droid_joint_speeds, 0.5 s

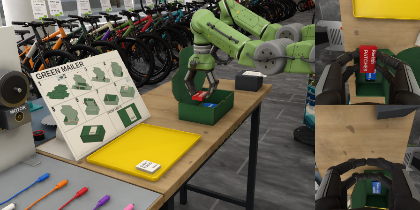R joints 14 5 65 46 126 142 -69, 569 -315 992, 10 0 -99, -99 1 -10, 0, tips 18 -8 130, 18 5 130, -18 8 130, -18 -6 130. L joints -21 -4 74 41 123 143 -34, 508 34 964, 1 1 -100, 100 3 1, 35, tips 19 26 146, 18 -25 146, -18 -25 146, -18 26 146. Torso joints 747. Base. Camera 18 1109 1341, 50 -80 -34, -85 -52 -4

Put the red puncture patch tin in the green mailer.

[0.00, -0.01, -0.01, 0.03, -0.02, 0.02, -0.01, 1.00, 0.000, 0.000, 0.000, 0.000, 0.000, 0.000, 0.000, 0.000, 0.000, 0.000, 0.000, 0.000, -0.37, 0.53, -0.42, -0.21, 0.15, -0.20, 0.52, 0.84, 0.000, 0.000, 0.000, 0.000, 0.000, 0.000, 0.000, 0.000, 0.000, 0.000, 0.000, 0.000, 0.001, 0.000, 0.000, 0.000]
